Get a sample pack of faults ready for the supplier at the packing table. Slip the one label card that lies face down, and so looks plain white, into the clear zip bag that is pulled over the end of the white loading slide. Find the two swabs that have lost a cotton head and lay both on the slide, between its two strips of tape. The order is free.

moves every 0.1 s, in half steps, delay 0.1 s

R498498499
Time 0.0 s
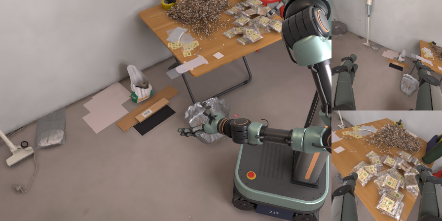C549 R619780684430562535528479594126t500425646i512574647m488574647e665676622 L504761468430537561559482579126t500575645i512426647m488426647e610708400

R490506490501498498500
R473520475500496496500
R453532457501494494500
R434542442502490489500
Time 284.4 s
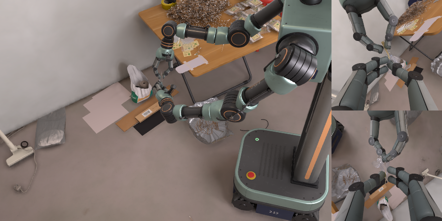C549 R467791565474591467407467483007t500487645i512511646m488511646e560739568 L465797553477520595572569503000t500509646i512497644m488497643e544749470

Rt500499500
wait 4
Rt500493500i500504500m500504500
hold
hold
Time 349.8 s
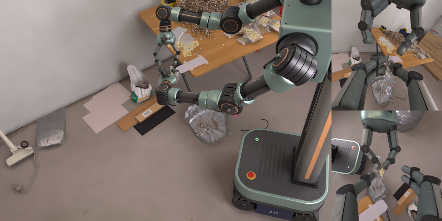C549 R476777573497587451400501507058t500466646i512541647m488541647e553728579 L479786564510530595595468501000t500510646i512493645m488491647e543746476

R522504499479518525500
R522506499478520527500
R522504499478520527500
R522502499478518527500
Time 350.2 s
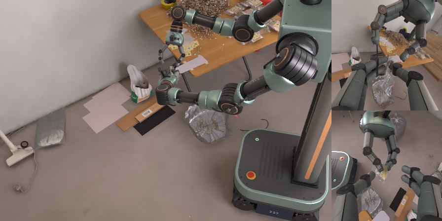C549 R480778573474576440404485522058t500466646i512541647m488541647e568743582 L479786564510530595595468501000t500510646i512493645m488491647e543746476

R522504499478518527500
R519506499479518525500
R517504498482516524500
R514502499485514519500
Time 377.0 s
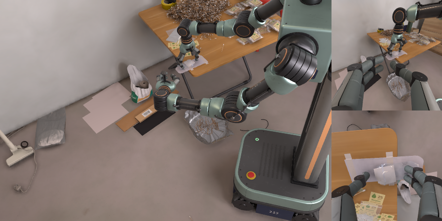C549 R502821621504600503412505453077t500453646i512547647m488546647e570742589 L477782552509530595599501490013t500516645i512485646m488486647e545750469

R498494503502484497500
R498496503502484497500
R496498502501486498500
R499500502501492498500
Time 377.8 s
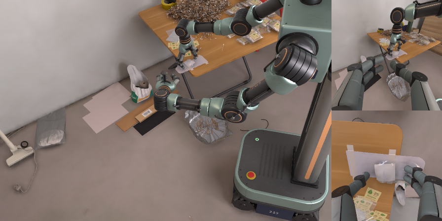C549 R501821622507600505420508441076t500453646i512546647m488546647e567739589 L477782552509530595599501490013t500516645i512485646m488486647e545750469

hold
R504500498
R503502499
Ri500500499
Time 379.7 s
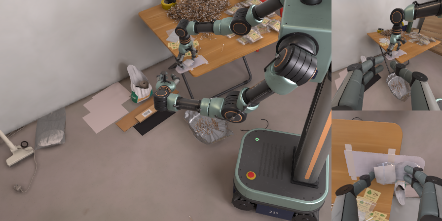C549 R500822622506600505420508441063t500466645i512546646m488546646e566738589 L477782552509530595599501490013t500516645i512485646m488486647e545750469

R504498498506498494500
hold
hold
hold
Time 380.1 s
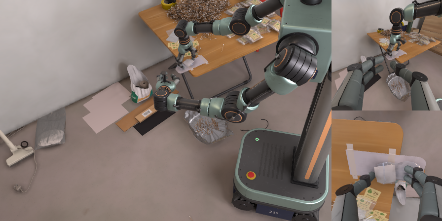C549 R500821622508599507420511441063t500466645i512546646m488546646e565738589 L477782552509530595599501490013t500516645i512485646m488486647e545750469

Rt500505500
hold
hold
hold
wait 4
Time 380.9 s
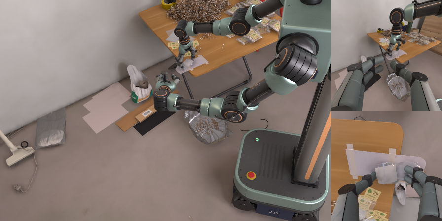C549 R500821622508599507420511441058t500471645i512546646m488546646e565738589 L477782552509530595599501490013t500516645i512485646m488486647e545750469

hold
Rt500504500
hold
Rt500503500
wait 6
Rt500495500
hold
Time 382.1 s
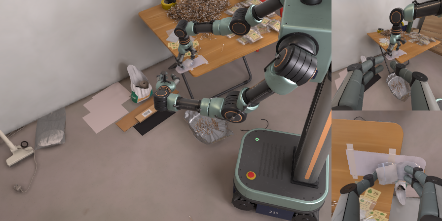C549 R500821622508599507420511441055t500474645i512546646m488546646e565738589 L477782552509530595599501490013t500516645i512485646m488486647e545750469

hold
hold
hold
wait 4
R502498497504502493500
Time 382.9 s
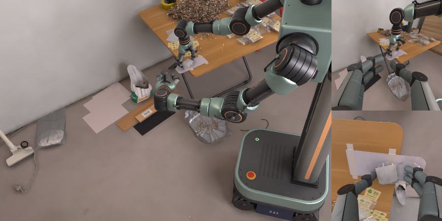C549 R500821622508599507420511441059t500470645i512546646m488546646e565738589 L477782552509530595599501490013t500516645i512485646m488486647e545750469

R502496497507500488500
hold
R504500498502500497500
hold
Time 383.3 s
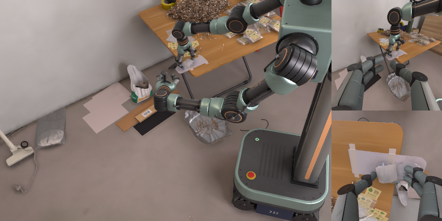C549 R500821622513599510421516441059t500470645i512546646m488546646e561734588 L477782552509530595599501490013t500516645i512485646m488486647e545750469

hold
hold
Rt500508500
hold
hold
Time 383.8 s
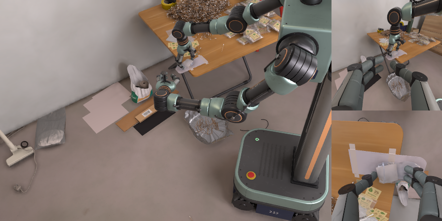C549 R500821622513599510421516441056t500473645i512546646m488546646e561734588 L477782552509530595599501490013t500516645i512485646m488486647e545750469

hold
hold
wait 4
Rt500507500
hold
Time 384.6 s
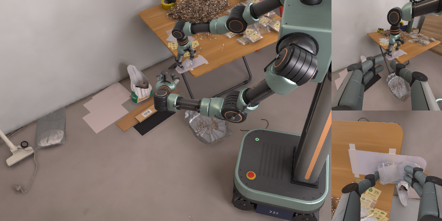C549 R500821622513599510421516441051t500478645i512546646m488546646e561734588 L477782552509530595599501490013t500516645i512485646m488486647e545750469

hold
hold
hold
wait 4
Rt500487500
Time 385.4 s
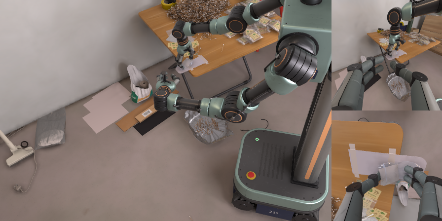C549 R500821622513599510421516441045t500484645i512546646m488546646e561734588 L477782552509530595599501490013t500516645i512485646m488486647e545750469

hold
Rt500487500
Rt500494500
hold
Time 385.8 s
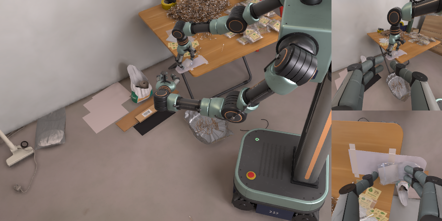C549 R500821622513599510421516441058t500471646i512546646m488546646e561734588 L477782552509530595599501490013t500516645i512485646m488486647e545750469

hold
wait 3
R504498498504500493500
R502498497508500491500
R502496497508500491500e447434504
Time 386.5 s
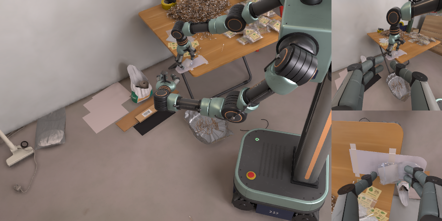C549 R500820622515598512421519441059t500470646i512546646m488546646e560733588 L477782552509530595599501490013t500516645i512485646m488486647e545750469

R506496494505500491500e454434504
Re476464502
hold
hold
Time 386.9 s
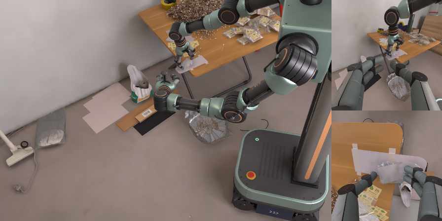C549 R499820622519597514422524442059t500470646i512546646m488546646e552722588 L477782552509530595599501490013t500516645i512485646m488486647e545750469

R508500498t500503500
Rt500510500
Rt500509500
hold
hold
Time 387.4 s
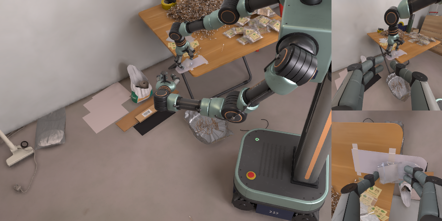C549 R499820622519597514422524442051t500477646i512546646m488546646e552722588 L477782552509530595599501490013t500516645i512485646m488486647e545750469

hold
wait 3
Rt500487500
hold
hold
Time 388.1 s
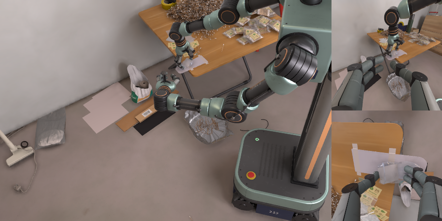C549 R499820622519597514422524442055t500473646i512546646m488546646e552722588 L477782552509530595599501490013t500516645i512485646m488486647e545750469

hold
hold
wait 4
R507504500498502503500e527540497
R509504501493500508500e553574496
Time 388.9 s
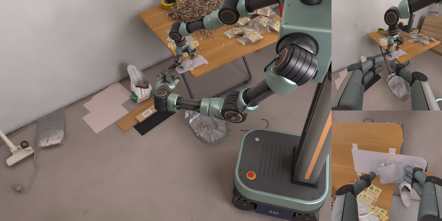C549 R499820622519597514422524442062t500466646i512546646m488546646e552722588 L477782552509530595599501490013t500516645i512485646m488486647e545750469

R513504501491500511500e557572498
R512504500491500511500e545546503
R508502498495500509500e523522504
hold
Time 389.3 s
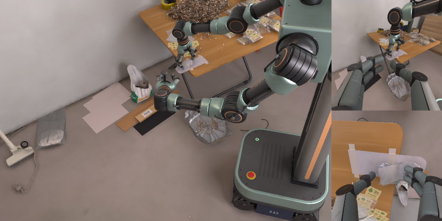C549 R500821622511599508420514441063t500466646i512546646m488546646e563736588 L477782552509530595599501490013t500516645i512485646m488486647e545750469

hold
hold
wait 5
R500498496
R498498492
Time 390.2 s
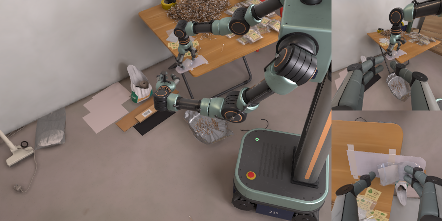C549 R500821622510599507420512441063t500466646i512546646m488546646e564737588 L477782552509530595599501490013t500516645i512485646m488486647e545750469

R495498488
R495498488
R497498489
R499498490
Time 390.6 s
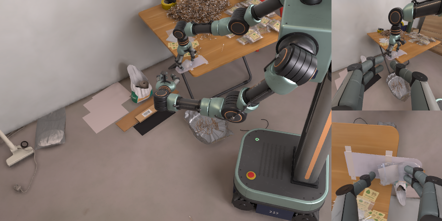C549 R499821620510599507420512441063t500466646i512546646m488546646e563737587 L477782552509530595599501490013t500516645i512485646m488486647e545750469

R500498493
hold
hold
hold
R500498496
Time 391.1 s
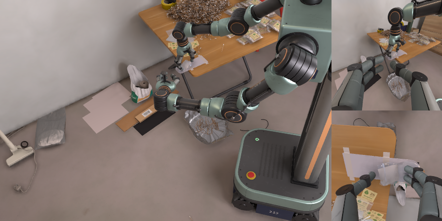C549 R498821619510599508420512441063t500466646i512546646m488546646e563737587 L477782552509530595599501490013t500516645i512485646m488486647e545750469

R497496494
R494496490
R493498489
R493498489
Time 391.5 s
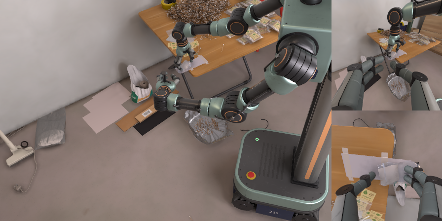C549 R498821618510599507420512441063t500466646i512546646m488546646e562736586 L477782552509530595599501490013t500516645i512485646m488486647e545750469

R496498491
hold
hold
hold
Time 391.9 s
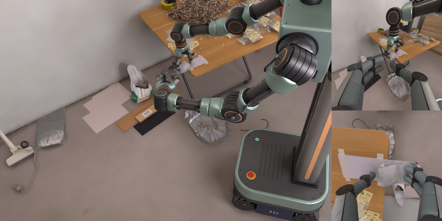C549 R496821616510599507420512441063t500466646i512546646m488546646e560734586 L477782552509530595599501490013t500516645i512485646m488486647e545750469

R503496499
R503494499
R503492499
R503490499
R503488499
R504488498
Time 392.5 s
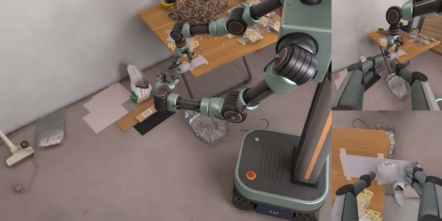C549 R496820616510599508420512441063t500466646i512546646m488547647e561735585 L477782552509530595599501490013t500516645i512485646m488486647e545750469

R504486498
R503484499
R501482498
R501482498
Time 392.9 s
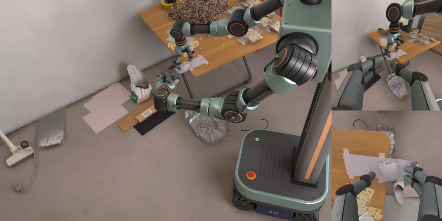C549 R496817616510599508420512441063t500466646i512546646m488547647e562736585 L477782552509530595599501490013t500516645i512485646m488486647e545750469

R503486499
R503492499
hold
hold
R501494498 L503496488500494500500
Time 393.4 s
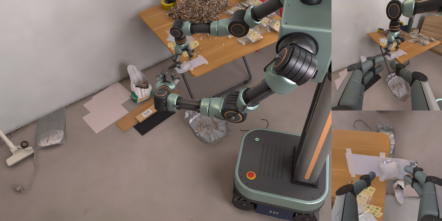C549 R496815616510599508420512441063t500466646i512546646m488547647e563737585 L477782552509530595599501490013t500516645i512485646m488486647e545750469

R503490499 L503492474500488500500
R504484500 L505488455500480500500
R509480501 L505484438500472500500
R511478504 L507482423500464500500
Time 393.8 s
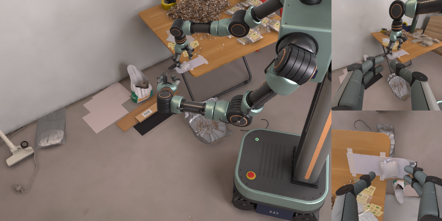C549 R496814616510599508420512441063t500466646i512546646m488547647e564738585 L477781547501531595600501499013t500516645i512485646m488486647e552754466

R517478507 L509480413502460501500
R524478511 L508478406502456501500
R530482512 L506476405502454501500
R536484518 L508476406500454500500
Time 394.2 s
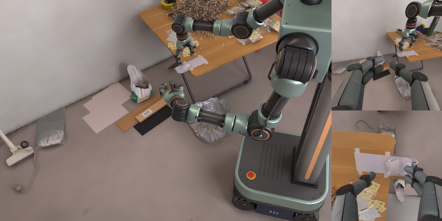C549 R499810618510599508420512441063t500466646i512546646m488547647e568741586 L478777529473531591596501528013t500516645i512485646m488486647e570761453

R537488519 L509478413500456500500
R537492519 L505480422502462501500
R537494519 L504482433502468501500
R529496514 L503488451500476500500
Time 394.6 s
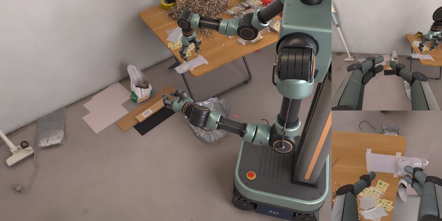C549 R507807622510599508420512441063t500466646i512546646m488547647e575746589 L479772509446531578582501557013t500516645i512485646m488486647e587762439

R519498511 L505492468500484500500
R509498505 L502494485500492500500
hold
hold
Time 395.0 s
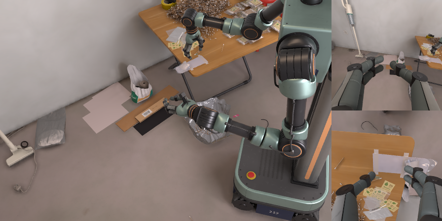C549 R511807625510599508420512441063t500466646i512546646m488547647e579747591 L480770501436531571574501567013t500516645i512485646m488486647e592761434

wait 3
Rt500498501i500501501m500501501
Rt500488503i500508502m500508502
Rt500476504i500516502m500513502
Rt500466500i500523500m500522500
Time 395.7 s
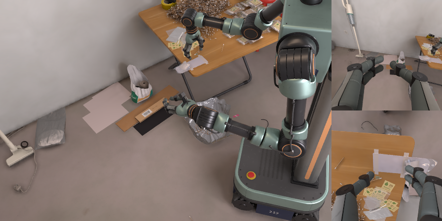C549 R511807625510599508420512441075t500459648i512551648m488551648e579747591 L480770501436531570574501567013t500516645i512485646m488486647e592761434

Rt500472497i500516499m500516499
Rt500484497i500512498m500513498
Rt500490497
Rm500504499
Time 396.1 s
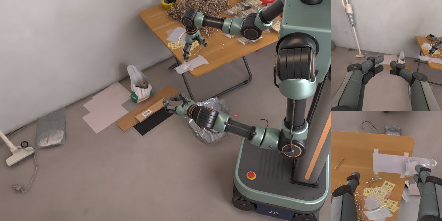C549 R511807625510599508420512441126t500428647i512572647m488571647e579747591 L480770502436531570574501567013t500516645i512485646m488486647e592761434

Rt500498499
R508498502503502506500t500509500i500491500m500492500
R519498511511508518500t500513500i500488500m500489500
R536500521518518533500t500512500i500489500m500489500 L503498499
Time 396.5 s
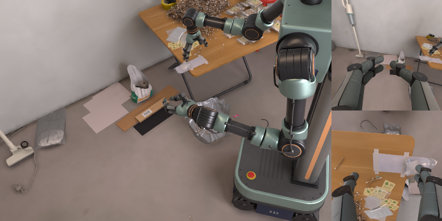C549 R512807626507599509419511442121t500430646i512568647m488569647e581748591 L479770502436531570574501567013t500516645i512485646m488486647e592761434

R552500530523528548500t500509499i500490499m500490499
R565498540522534554500t500506500i500489500m500490500
R577498547514540552500t500505500i500489500m500489500
R581502551501544542500t500506500i500488500m500489500
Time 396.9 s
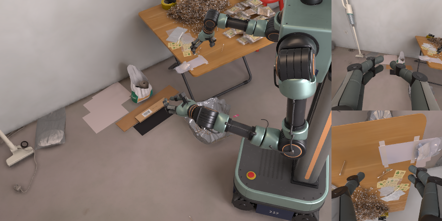C549 R523807634476594526408487462096t500442646i512554647m488555647e608756594 L480770501436531571574501567013t500516645i512485646m488486647e592761434

R582512554486546524500t500507500i500488496m500489498
R578526554474546506500t500508500i500488492m500489493
R574544552464544486500t500508500i500487485m500488488
R565552547459540474500t500508497i500489487m500488486
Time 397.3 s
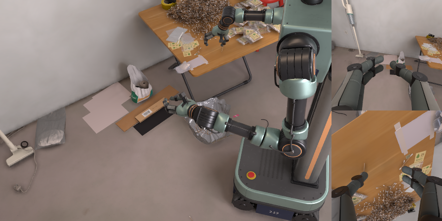C549 R540811646473594523404473498072t500450646i512539641m488540643e631747608 L480770502436531570574501567013t500516645i512485646m488486647e592761434

R546544536465530473500t500509493i500490492m500489490
R534532524471522474500t500509490i500490497m500490495
R523522513480514479500t500513487i500488500m500491499
R513512505489508487500t500511490i500488500m500488500
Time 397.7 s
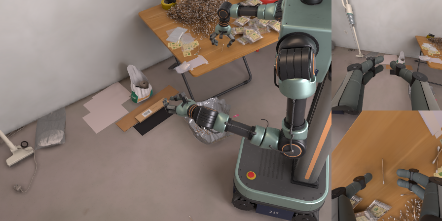C549 R550821653496600502403495522047t500462638i512525631m488527631e621744613 L480770502436531570574501567013t500516645i512485646m488486647e592761434

R506504501497504494500t500508494i500495500m500489500
Rt500505498i500494500m500494500
Rt500505500m500496500
Rt500505500
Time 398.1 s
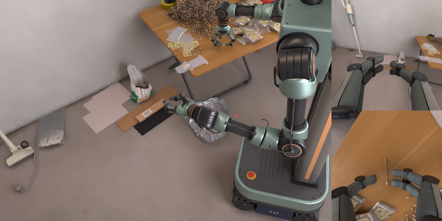C549 R551822653500600500403500525027t500472629i512516631m488516631e617745613 L480770502436531570574501567013t500516645i512485646m488486647e592761434

Rt500508500
Rt500507500
Rt500506500
Rt500505500
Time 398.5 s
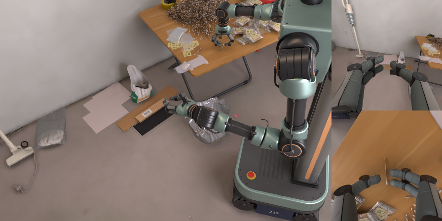C549 R551822653500600500403500525017t500480630i512514631m488515631e617745613 L480770502436531570574501567013t500516645i512485646m488486647e592761434

R501500498t500501499i500499499m500498499
R503506499t500503500i500500499m500499500
R503512499t500502500
R501514498i500501500
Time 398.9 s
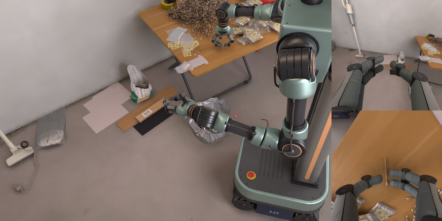C549 R551823653500600500403500525012t500484630i512513630m488514631e617745613 L480770502436531570574501567013t500516645i512485646m488486647e592761434

R501512498
R500510500
R501506498
R501502498
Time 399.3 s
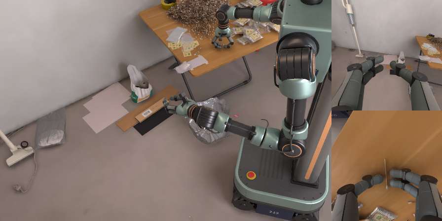C549 R551827653500600500403500525012t500485630i512514630m488514631e615746612 L480770502436531570574501567013t500516645i512485646m488486647e592761434

R503500499
hold
R501498498
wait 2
R501498498500498500500t500505500i500496501m500495500
hold
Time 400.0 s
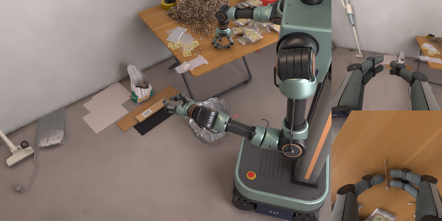C549 R551827653500600500403500525012t500485630i512514630m488514631e615746611 L480770502436531570574501567013t500516645i512485646m488486647e592761434

Rt500505500i500495500m500495500
Rt500504500i500494500m500495500
Rt500504500i500495500m500495500
Rt500504500i500495500
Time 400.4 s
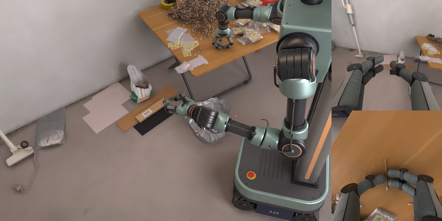C549 R551827653500600500403500524001t500491630i512509631m488508631e615746611 L480770502436531570574501567013t500516645i512485646m488486647e592761434

Rt500501499i500499499m500498499
Rt500502498i500498498m500497498
hold
Rt500503498i500497499
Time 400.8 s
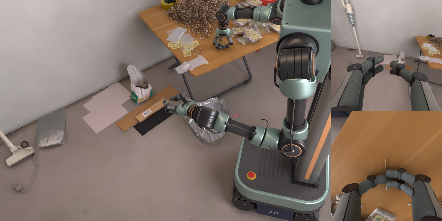C549 R551827653500600500403500524000t500493630i512506631m488505631e615746611 L480770502436531570574501567013t500516645i512485646m488486647e592761434

hold
R501492498
R499482497500502500500
R485468489508510509500
